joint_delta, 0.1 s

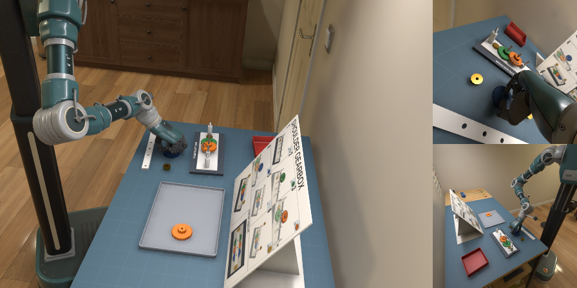R joints -13 48 -38 119 -12 -67 81, 341 -213 4, 0 0 -100, 94 -35 0, 9, tips 18 30 107, 18 63 108, 6 45 64, -11 43 56, -22 41 51. Torso joints 826. Base. Camera 85 -1275 801, 30 77 -57, 94 -32 7

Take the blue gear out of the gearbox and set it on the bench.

R500500500500500500500505t500495500i500505500m500499502r500500501l501500500 B500500500
